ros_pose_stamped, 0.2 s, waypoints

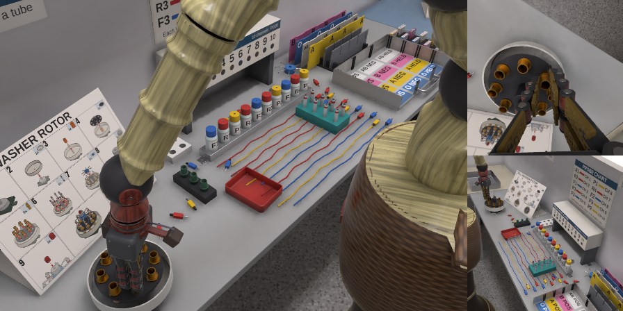R 549 339 122, 12 2 -99, -17 98 0, 15. Base. Camera 175 729 871, 29 -70 -65, -93 -38 0
pose: {position: {x: 0.5495, y: 0.3391, z: 0.1215}, orientation: {x: -0.087, y: 0.994, z: 0.004, w: 0.059}}
gripper: {position: 0.0153}
base: {forward: 0.0000, left: 0.0000, turn_left: 0.000}

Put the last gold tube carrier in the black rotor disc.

pose: {position: {x: 0.5499, y: 0.3404, z: 0.1066}, orientation: {x: -0.087, y: 0.994, z: 0.004, w: 0.059}}
gripper: {position: 0.0075}
base: {forward: 0.0001, left: -0.0003, turn_left: 0.000}
